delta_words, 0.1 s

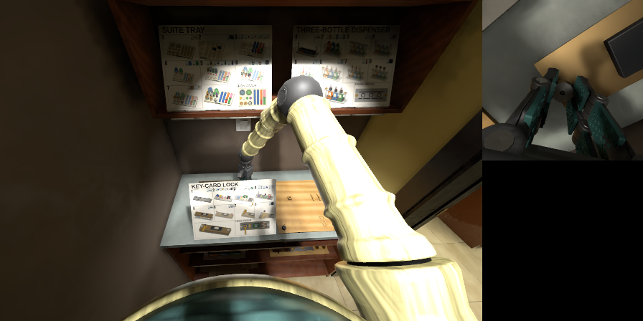R 27 779 691, 0 100 0, -70 0 72, 23. Base. Camera 843, 0 65 76, 100 0 0

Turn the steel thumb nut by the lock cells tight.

R up 1 cw 2 close 23 B500500500
